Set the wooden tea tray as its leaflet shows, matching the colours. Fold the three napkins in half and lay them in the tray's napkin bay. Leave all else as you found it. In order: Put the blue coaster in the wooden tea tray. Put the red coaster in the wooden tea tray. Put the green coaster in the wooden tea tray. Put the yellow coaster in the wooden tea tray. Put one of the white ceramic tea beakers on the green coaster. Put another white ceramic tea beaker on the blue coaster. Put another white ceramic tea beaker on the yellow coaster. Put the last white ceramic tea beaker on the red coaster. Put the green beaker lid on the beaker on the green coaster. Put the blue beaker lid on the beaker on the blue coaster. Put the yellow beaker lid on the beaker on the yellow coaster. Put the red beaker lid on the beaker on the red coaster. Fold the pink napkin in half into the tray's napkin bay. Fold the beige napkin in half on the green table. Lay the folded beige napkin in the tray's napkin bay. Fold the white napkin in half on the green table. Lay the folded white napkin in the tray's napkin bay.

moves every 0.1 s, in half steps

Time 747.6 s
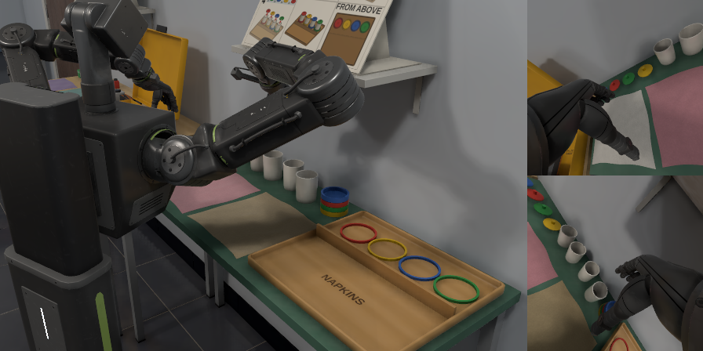C525 R509602553500600500552500585081t513490603i518589604m503590605r489590602l476588586e528559463 L426612607500600500448500415081t513510603i518411604m503410605r489410602l476412586e337561589

R499498498 L499498498
E490490
E464467
E431437
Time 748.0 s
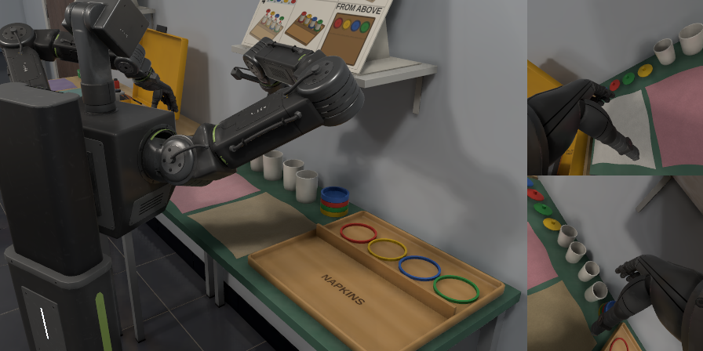C525 R509602553500600500552500585081t513490603i518589604m503590605r489590602l476588586e528559463 L426612607500600500448500415081t513510603i518411604m503410605r489410602l476412586e337561589

E404411
L499500498 E393401
E404410
E433438
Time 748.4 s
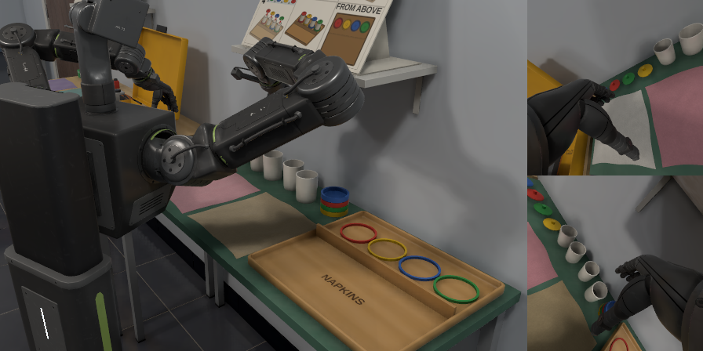C525 R509602553500600500552500585081t513490603i518589604m503590605r489590602l476588586e528559463 L426612607500600500448500415081t513510603i518411604m503410605r489410602l476412586e337561589

hold
hold
hold
hold
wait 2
